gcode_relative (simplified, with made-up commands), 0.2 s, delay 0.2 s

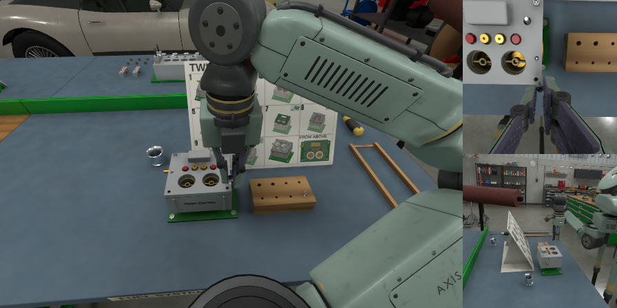R 471 72 1023, 0 0 -100, 30 -95 0, 8. Base. Head 13 45. Camera 235 18 1317, 69 15 -70, 22 -98 0

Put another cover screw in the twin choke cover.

G91 G1 X-0.1 Y0.3 Z-0.3 A0.0 B0.0 C0.0 S7.7
